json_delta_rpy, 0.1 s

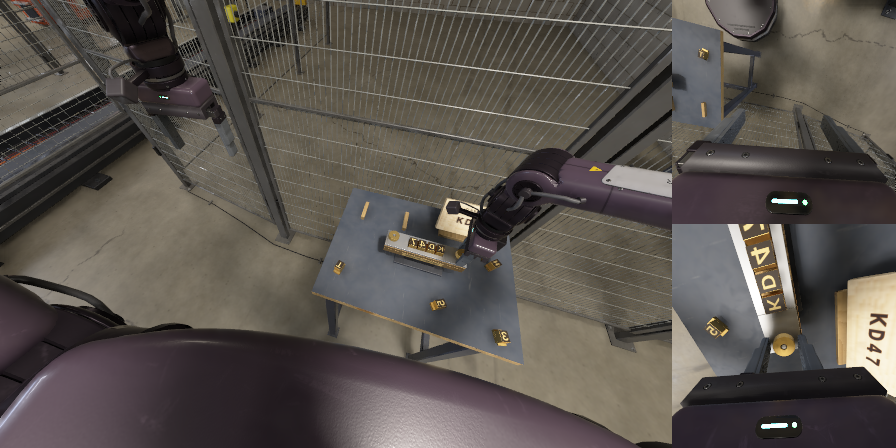R 460 -266 82, -1 0 -100, 96 -27 -1, 39. L 461 355 336, 0 0 -100, 0 100 0, 110. Base. Camera 126 14 622, 56 11 -82, 19 -98 0

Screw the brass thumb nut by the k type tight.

{"right": {"position": {"x": -0.4, "y": -0.1, "z": 0.4}, "rotation": {"roll": 0.0, "pitch": 0.0, "yaw": 1.3}, "grip": 0.00}}
